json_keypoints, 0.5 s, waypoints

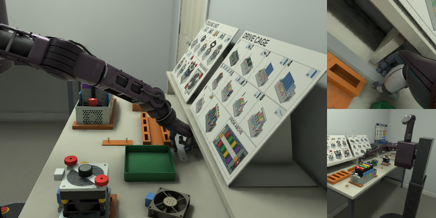R 696 -184 13, 4 0 -100, 100 0 4, 18, tips 13 23 104, 21 54 106, 6 54 105, -8 34 49, -18 34 44. Base. Camera 531 -954 458, 12 92 -37, 99 -10 6
{"arm": {"points": [691.3, -183.8, 132.9, 677.2, -183.5, 12.2, 715.6, -183.5, 13.8], "thumb": [12.7, 22.7, 104.4], "index": [20.6, 53.5, 105.5], "middle": [5.8, 54.0, 104.9], "ring": [-8.0, 33.6, 48.8], "little": [-17.8, 33.8, 44.0]}, "base": [0.0, 0.0, 0.000]}

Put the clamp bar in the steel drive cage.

{"arm": {"points": [670.7, -183.3, 144.7, 680.5, -183.7, 24.6, 703.6, -183.7, 28.7], "thumb": [15.5, 47.2, 94.9], "index": [18.3, 40.2, 100.7], "middle": [5.0, 43.6, 100.5], "ring": [-9.0, 35.2, 47.3], "little": [-17.8, 34.5, 43.4]}}
